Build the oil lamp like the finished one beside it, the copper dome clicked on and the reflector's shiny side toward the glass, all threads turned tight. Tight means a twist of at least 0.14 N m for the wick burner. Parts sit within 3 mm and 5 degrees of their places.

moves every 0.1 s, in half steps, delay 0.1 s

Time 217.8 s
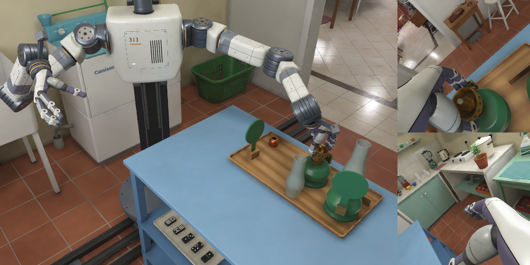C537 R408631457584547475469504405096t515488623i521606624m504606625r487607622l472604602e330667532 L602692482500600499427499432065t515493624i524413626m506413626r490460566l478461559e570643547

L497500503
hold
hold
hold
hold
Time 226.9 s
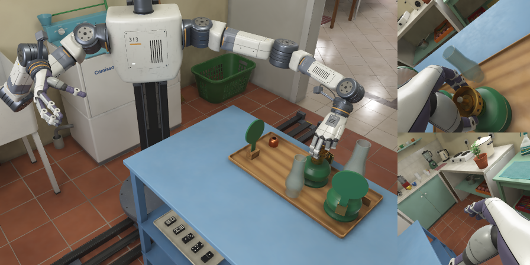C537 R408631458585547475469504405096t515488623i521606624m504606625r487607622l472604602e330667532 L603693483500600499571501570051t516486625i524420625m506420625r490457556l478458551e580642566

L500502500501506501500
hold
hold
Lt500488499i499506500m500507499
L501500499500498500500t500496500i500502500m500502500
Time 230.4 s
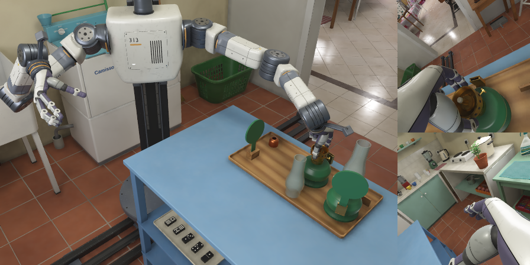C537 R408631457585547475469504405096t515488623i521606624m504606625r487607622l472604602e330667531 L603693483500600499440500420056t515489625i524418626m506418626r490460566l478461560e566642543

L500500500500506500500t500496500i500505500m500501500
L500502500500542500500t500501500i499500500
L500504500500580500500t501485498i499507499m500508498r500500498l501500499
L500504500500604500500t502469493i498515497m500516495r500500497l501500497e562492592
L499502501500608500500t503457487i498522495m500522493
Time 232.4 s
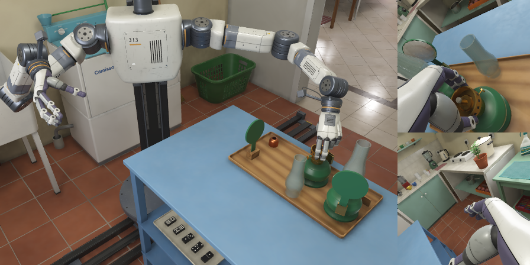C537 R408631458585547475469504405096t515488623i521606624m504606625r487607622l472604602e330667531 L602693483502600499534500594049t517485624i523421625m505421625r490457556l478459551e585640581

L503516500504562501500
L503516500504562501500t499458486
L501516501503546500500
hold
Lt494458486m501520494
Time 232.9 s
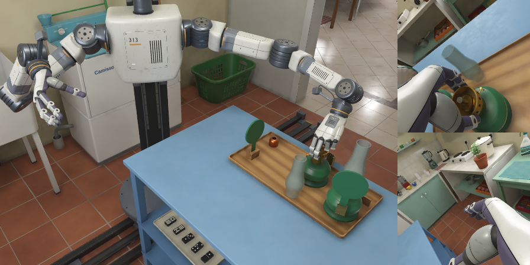C537 R408631458585547475469504405096t515488623i521606624m504606625r487607622l472604602e330667531 L602693483502600499567499574049t521486624i522421625m504422625r490457556l478459551e581642569

hold
hold
L501514501t495471494i500515498m501514497
L503512500t498493500i500504500m500503500
L503510500t500501500i500498500m500499500e498494493
L501508501t500503500i500496500m500496500
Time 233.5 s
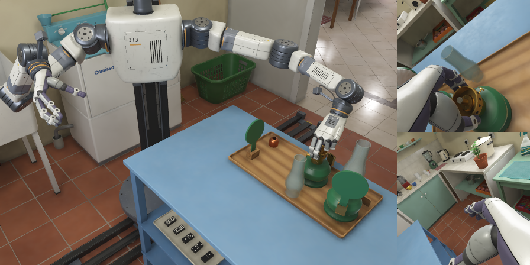C537 R408631458585547475469504405096t515488623i521606624m504606625r487607622l472604602e330667531 L602693483502600500568499573051t520487625i523420625m504422625r490457556l478459551e581642568

L503500503501502501500t499507499i500493500m500493500r500501501l500500501
L501490501t497509499i500491500m501491500r500502504l500500503
L499472501t496505500i501495500m502493500l500501503
L495462506500496500500t496501500i501500500m502499500r500501507l501502505
L488456519500488500500t497498500i501503500r500501505l500501503
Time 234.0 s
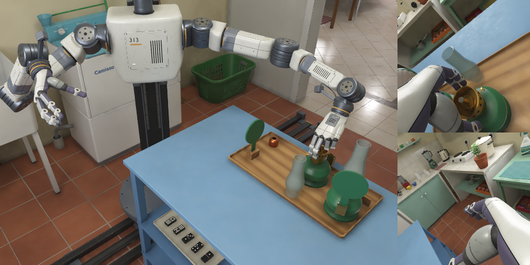C537 R408631457585547475469504405096t515488623i521606624m504606625r487607622l472604602e330667531 L602690484501600500568499573069t517495624i523411625m506412625r490459560l478460555e581640569

L480460536500480500500r500501504l500500503
L472474556500472500500r500500502l500500502
L463486572499464501500r500500502
L456500579499460501500
L453508579499460501500l501500501
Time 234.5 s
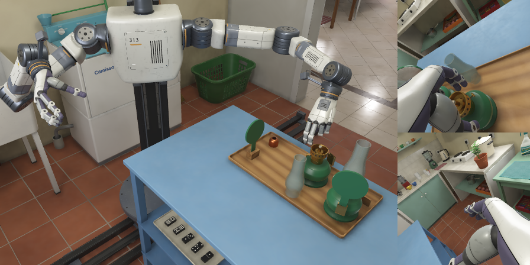C537 R408631457585547475470504405096t515488623i521606624m504606625r487607622l472604602e330667531 L595684497502600500548499588065t515493624i524414625m506413625r490460565l478460558e586635595

L453518579500460503500
L454522578500460503500
L456528576500460500500l500501501
L457534575500460500500
L458542571499460501500e478470570
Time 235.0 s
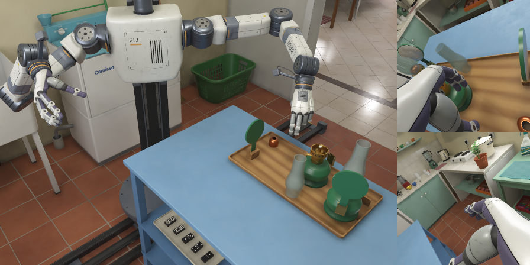C537 R408631457585547475470504405096t515488623i521606624m504606625r487607622l472604602e330667531 L585689515502600500518499598065t515493624i524414625m506413625r490460566l479461559e584627616

L462548566499460501500
L466552559499462501500
L472556550501464501500
L478546535501472501500
L486532520500480500500
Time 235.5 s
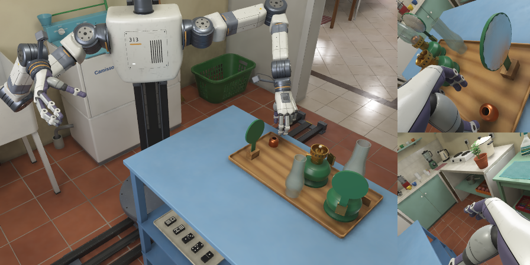C537 R408631458585547475470504405096t515488623i521606624m504606625r487607622l472604602e330667532 L576701530501600500486500599065t515493624i524414625m506413625r490460566l479461560e579620629

L495518509
hold
hold
hold
L501512501t500494500i500505500m500505500
L501526501
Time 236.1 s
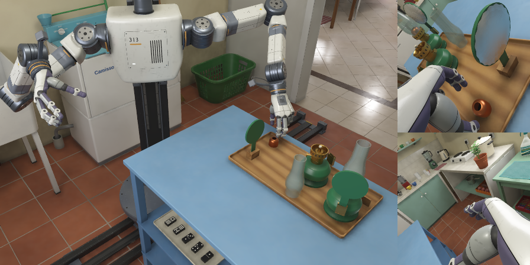C537 R408631457585547475469504405096t515488623i521606624m504606625r487607622l472604602e330667532 L575705531501600500480500598064t515493624i524414625m506414625r490460566l479461560e579621629

L500536500t500494500i500505500m500505500
L500540500t500495500i500505500m500505500
L500540500500498503500t500496500i500505500m500505500
L500538500t500496500i500505500m500505500
L500532500500500500500t500496500i500505500m500505500
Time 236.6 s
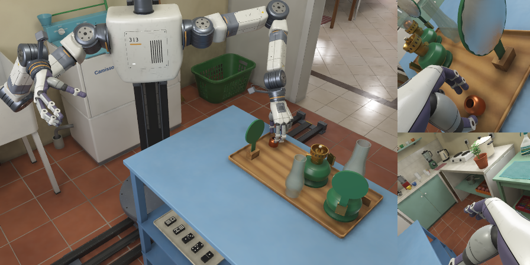C537 R408631457585547475469504405096t515488623i521606624m504606625r487607622l472604602e330667532 L575714531500600500480500598047t515485624i524422625m506422625r490460566l479461560e581623626

L500528500t500496500i500505500m500505500
L500520500i500505500m500505500
L499512499t500497500i500505500m500505500
Lt500497500i500505500m500505500
L500502500t500497500i500505500m500505500
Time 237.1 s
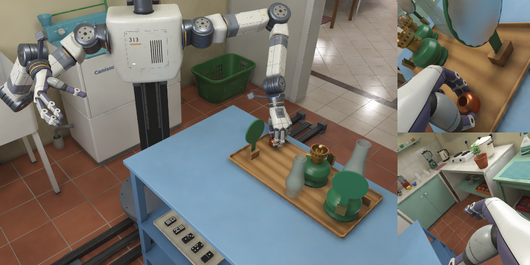C537 R408631457585547475469504405096t515488623i521606624m504606625r487607622l472604602e330667532 L575719531500600500480500598036t515480624i524430625m506430625r490460566l479461560e582625623

Lt500500501i500501500m500501500
Lt500494499i499502499m500502499r500500499l500500499
Lt501488498i499504499m500504498r500500497l501500497
Lt501484497i499506499m500506498
Lt501486497r500500497l501499497
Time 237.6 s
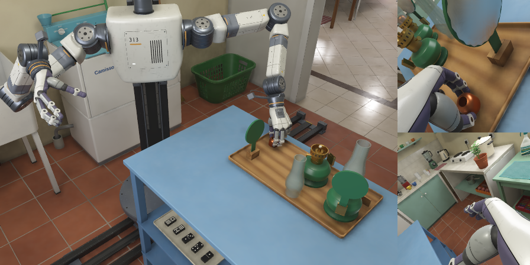C537 R408631457585547475470504405096t515488623i521606624m504606625r487607622l472604602e330667532 L575719531500600500480500598033t515479624i523431625m506431625r490460564l479461558e582625623

Lt501485497i499508498m500508498r500500497l501499497
hold
Lr500500497l500500498
Lr500500497l500500498
L500496500t500490498i500505499m500505498l500500498
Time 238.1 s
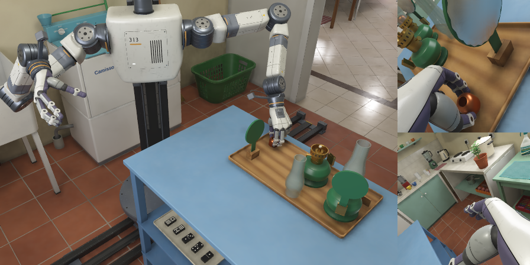C537 R408631457585547475469504405096t515488623i521606624m504606625r487607622l472604602e330667532 L575719531500600500480500598032t515479624i523432625m506432625r490460560l479460554e582625623

L500488500r500499498l500499498
L503476494500496500500
L509462484500490500500t501489498r499499499l500499499
L519448465500482500500
L528440450500474500500r499499499l500499499
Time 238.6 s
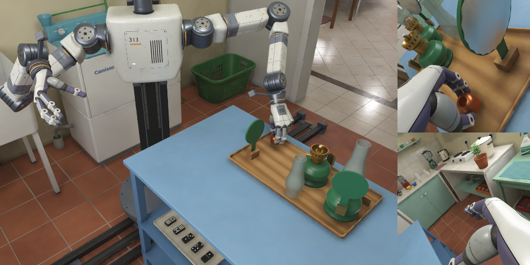C537 R408631458585547475469504405096t515488623i521606624m504606625r487607622l472604602e330667532 L577712528500600500474500596032t515479624i524432625m507432625r490459557l479459552e582624624

L535436437500466500500
L538434431500464500500
L539432430500462500500r500498499
L539432430500462500500
L540434428500462500500
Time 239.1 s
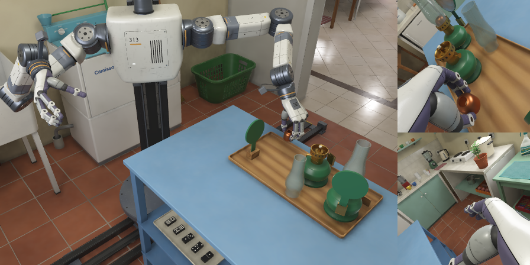C537 R408631457585547475469504405096t515488623i521606624m504606625r487607622l472604602e330667532 L586695512500600500446500584032t515479624i524432625m507432625r490457556l478458551e585629613

L540438428500462500500
L542440427499462499500
L542442424499462499500
L542452424501462499500t502487498i499506499m499506499
L542466424501464499500t502489498i499505499m499505499e494508401
